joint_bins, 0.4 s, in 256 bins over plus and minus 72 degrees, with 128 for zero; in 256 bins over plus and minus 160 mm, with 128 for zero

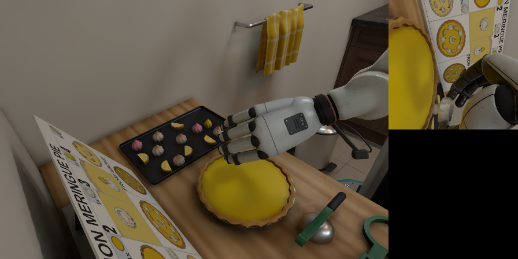R joints 23 20 122 59 -39 -77, 598 -373 962, -1 -76 -65, 98 -14 14, 46, tips 20 33 177, 30 101 178, 6 99 178, -18 94 173, -39 97 155. Torso joints 517. Camera 991 -122 1370, -56 -57 -60, -68 73 -6

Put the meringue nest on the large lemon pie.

123 129 131 110 129 141 58 128 128 128 128 128 128 128 128 128 128 128 128 128 128 128 128
